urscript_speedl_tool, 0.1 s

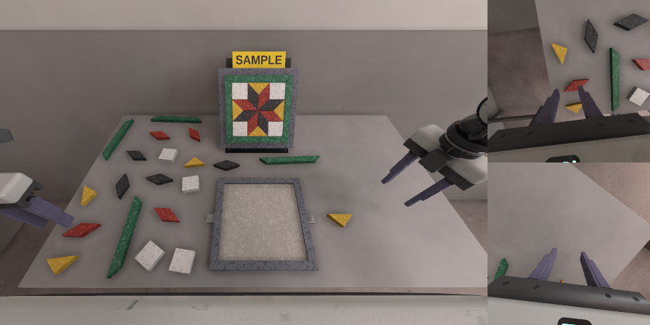R 403 424 235, 0 100 0, 40 0 -92, 60. L -442 425 154, 0 100 0, 100 0 3, 47. Base. Head 0 53. Camera 496, 0 79 61, 100 0 0

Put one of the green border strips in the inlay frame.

speedl(in_tool([-0.122, -0.157, 0.005, -0.01, 0.01, 0.23]), a=5) # right
rq_move(187) # right
speedl(in_tool([-0.006, 0.192, 0.021, 0.00, 0.00, 0.00]), a=5) # left
rq_move(169) # left
set_base([0.000, 0.000, 0.00])
set_head([0.00, 0.00])
